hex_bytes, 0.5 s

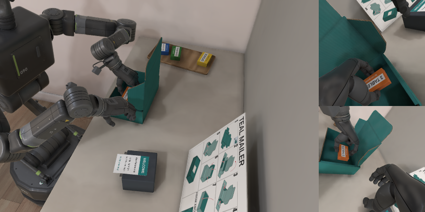R -114 714 638, 13 99 11, 77 -17 62, 45, tips 15 17 124, 21 77 126, 4 76 125, -13 77 122, -28 80 109. L -102 782 841, 0 100 0, -96 0 28, 38, tips 15 -20 124, 23 -73 125, 6 -73 125, -10 -42 56, -22 -42 51. Base. Camera 1674, 3 71 70, 100 -4 0

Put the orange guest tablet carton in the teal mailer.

8008008008008008008838008008008008008008008008008008008008008008008067FBAC0800800800C2C800800800800800800800800800800800800800800800800800800
